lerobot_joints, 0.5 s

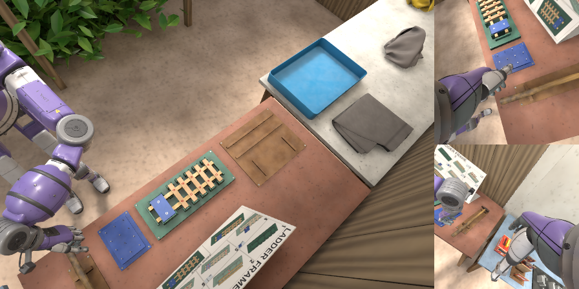R joints 112 59 -44 127 -101 109 -122, 431 -218 1182, 0 0 -100, 100 0 0, 72, tips 15 -12 123, 16 105 124, 6 43 75, -10 40 66. L joints 97 12 -72 81 61 -102 161, 555 -24 927, 18 -52 -84, 5 -85 53, 0, tips 65 -96 79, 23 -80 105, 4 -84 111, -14 -79 105. Torso joints 433. Base. Camera 845 259 1770, -26 34 -90, 69 72 8
{"right_j1.pos": 111.6, "right_j2.pos": 59.3, "right_j3.pos": -44.2, "right_j4.pos": 126.9, "right_j5.pos": -101.1, "right_j6.pos": 108.5, "right_j7.pos": -122.4, "right_grip.pos": 75, "right_thumb_x.pos": 15.1, "right_thumb_y.pos": -12.3, "right_thumb_z.pos": 123.0, "right_index_x.pos": 15.5, "right_index_y.pos": 105.5, "right_index_z.pos": 123.8, "right_middle_x.pos": 6.3, "right_middle_y.pos": 43.4, "right_middle_z.pos": 74.8, "right_ring_x.pos": -10.0, "right_ring_y.pos": 40.2, "right_ring_z.pos": 65.9, "left_j1.pos": 96.7, "left_j2.pos": 11.9, "left_j3.pos": -71.9, "left_j4.pos": 80.7, "left_j5.pos": 60.5, "left_j6.pos": -102.2, "left_j7.pos": 160.5, "left_grip.pos": 0, "left_thumb_x.pos": 64.6, "left_thumb_y.pos": -95.6, "left_thumb_z.pos": 79.5, "left_index_x.pos": 23.2, "left_index_y.pos": -80.5, "left_index_z.pos": 104.7, "left_middle_x.pos": 4.5, "left_middle_y.pos": -84.1, "left_middle_z.pos": 110.6, "left_ring_x.pos": -13.5, "left_ring_y.pos": -78.9, "left_ring_z.pos": 105.4, "t1.pos": 432.8, "forward.pos": 0.0, "left.pos": 0.0, "turn_left.pos": 0.0}

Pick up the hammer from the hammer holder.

{"right_j1.pos": 111.6, "right_j2.pos": 59.2, "right_j3.pos": -44.2, "right_j4.pos": 126.9, "right_j5.pos": -101.1, "right_j6.pos": 108.5, "right_j7.pos": -122.4, "right_grip.pos": 74, "right_thumb_x.pos": 14.9, "right_thumb_y.pos": -12.0, "right_thumb_z.pos": 123.1, "right_index_x.pos": 15.4, "right_index_y.pos": 105.6, "right_index_z.pos": 124.0, "right_middle_x.pos": 6.3, "right_middle_y.pos": 43.4, "right_middle_z.pos": 74.7, "right_ring_x.pos": -10.0, "right_ring_y.pos": 40.2, "right_ring_z.pos": 65.8, "left_j1.pos": 93.7, "left_j2.pos": 3.0, "left_j3.pos": -78.4, "left_j4.pos": 66.4, "left_j5.pos": 50.7, "left_j6.pos": -100.7, "left_j7.pos": 167.1, "left_grip.pos": 0, "left_thumb_x.pos": 64.6, "left_thumb_y.pos": -95.6, "left_thumb_z.pos": 79.5, "left_index_x.pos": 23.3, "left_index_y.pos": -80.6, "left_index_z.pos": 104.5, "left_middle_x.pos": 4.4, "left_middle_y.pos": -84.1, "left_middle_z.pos": 110.6, "left_ring_x.pos": -13.6, "left_ring_y.pos": -79.3, "left_ring_z.pos": 105.7, "t1.pos": 432.7, "forward.pos": 0.1, "left.pos": 0.1, "turn_left.pos": 0.0}
